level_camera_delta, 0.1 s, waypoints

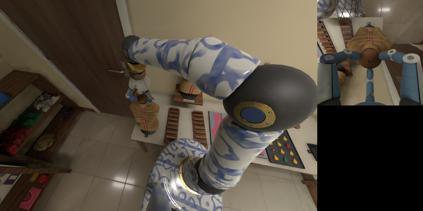R -82 433 319, -2 100 0, -75 -2 66, 47, tips 0 -32 135, 27 15 135, -27 15 135. Base. Camera 830, 0 85 53, 100 0 0

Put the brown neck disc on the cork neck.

R500508500500500498485t500504498i496498499m505497498 B500501500
